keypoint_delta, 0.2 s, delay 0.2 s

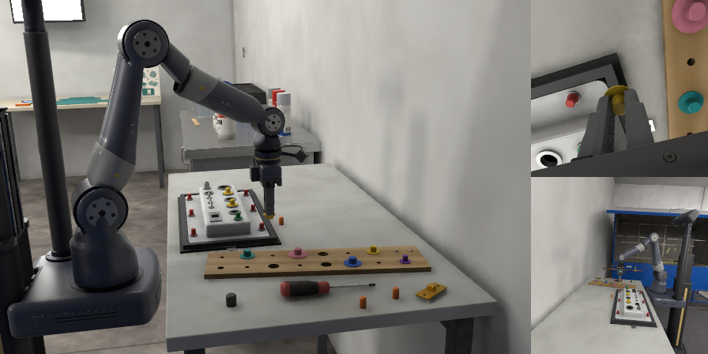R -2 434 1301, 0 100 0, 16 0 -99, 13. Base. Camera 531, -1 26 97, 100 3 0

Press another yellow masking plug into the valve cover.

R436487576502500487498500513 B500500500
